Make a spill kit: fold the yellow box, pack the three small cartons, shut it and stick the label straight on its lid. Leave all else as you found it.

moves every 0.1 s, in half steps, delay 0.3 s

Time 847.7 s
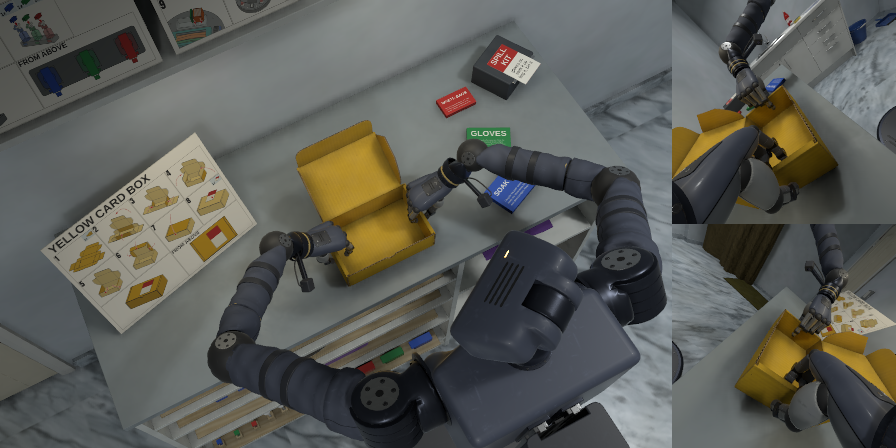C565 R517909442485599495410485460006t517532624i516560624m507545562r490543557l478542551e613846425 L468910419512599508412515455015t515476624i518436626m506457564r490460562l479460557e425830340

Lm499497517r499499502
L501532502t500498500m499496518
Lm499495518
Rt500499500i500502500m499500503 Lt500501500i499497500m499494519
R504520500t499488500i499512501m499500507r500498503l501498502 L501528502t500505500i499494500m499494520
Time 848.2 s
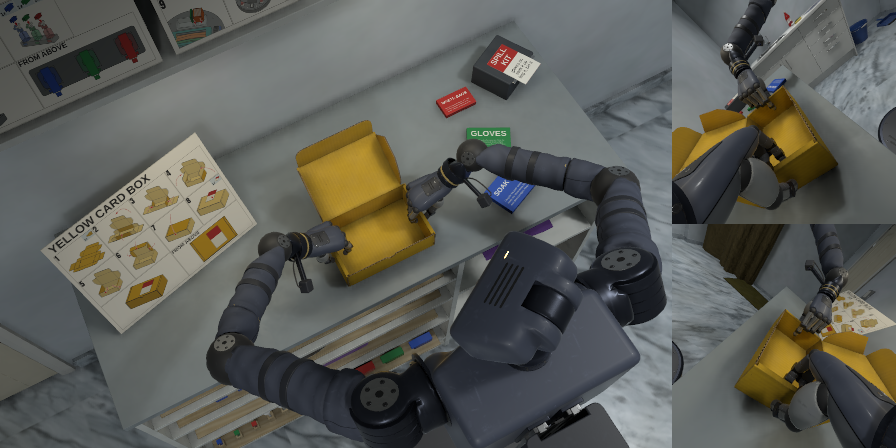C565 R517909442486599495410485460006t517532624i516560624m507545562r490543557l478542551e613846425 L468909419513599509412515455010t515472624i516435625m506459568r490460566l478461559e424830339

R504514500t499479501i499522502m499499509r500497504l500499503 L501522502m499493520
R504508500t499473501i499527502m500499514r500498506l501498505 L503518501i500497500m499492520
R503504501t499474500i499528500m500500511r500500505l501500503 L503512501m498490518
R500500500t500478499i500523498m500500513l500500503 L501504502m499494507
R498494501t500484498i501515497m499502512r500500502l500500502 L494490500m499497504
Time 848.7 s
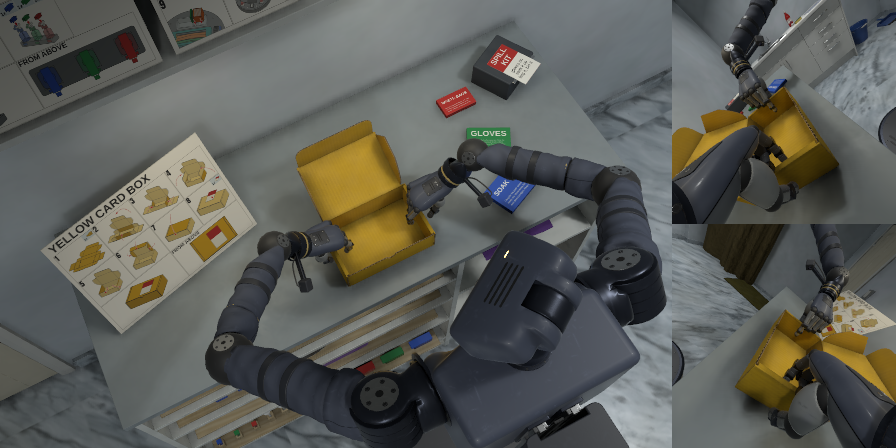C565 R518909442486599495409485460028t516517625i515577626m506544566r490540560l478540554e613846425 L468908419513599509412515455017t515476625i515430625m507458574r490460566l478461559e424830339

R493476498504500488500m499502510r500500502 L497470499495498508500t500499500m500503493
R490456495509500477500i500502499m500502507l501500501 L502446499489498521500m500505490
R495442498512502474500m501500499l501500501e485448534 L505438496491498521500m501505491
R510442503510508475500m501499493 L506446487m500502495
R531456508506520483500m500499492 L502466478503500490500
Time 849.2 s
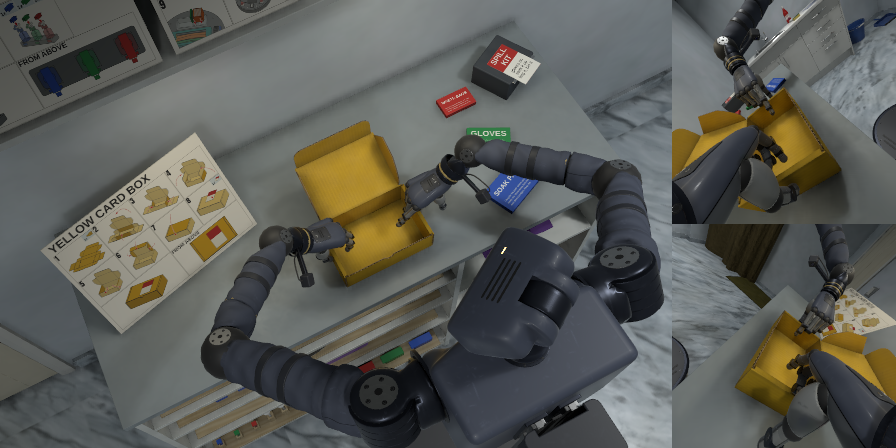C565 R517904442492600496409491460071t515488623i516605623m505544582r490540565l478540558e614844426 L468904419508600504411509454022t515478625i515430625m505452585r490460566l478461559e423827340

R548478507502530495500m500500494l500499501 L496486472510500475500m500501498
R559492510499534503500 L496500467516500468500m500501498
R563494513498534507500m500500499 L497502469518500468500m500501498
R565494514500534506500 L495504470517500466500m500501498
R564494512500534504500 L493504471517500466500m500501498
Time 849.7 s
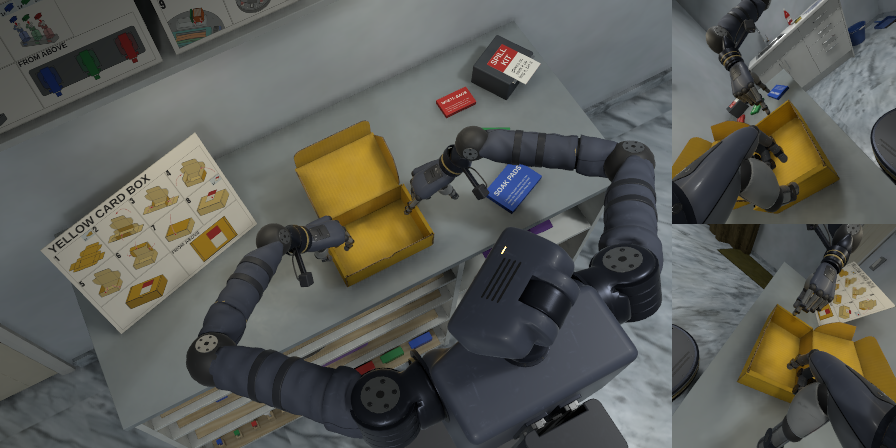C565 R524893443506600502403506476072t516488623i515605623m506544575r490540566l479539559e618833431 L468894414513599506412514454019t515477625i515430625m506455578r490460566l478461559e419819335

R564496510500534504500 L495504470517500466500
R566502509500536504500 L495504470518500468500
R573510506499536503500 L497502480512500476500
R581516504498534501500 L499502492506500489500
R586522501500534500500
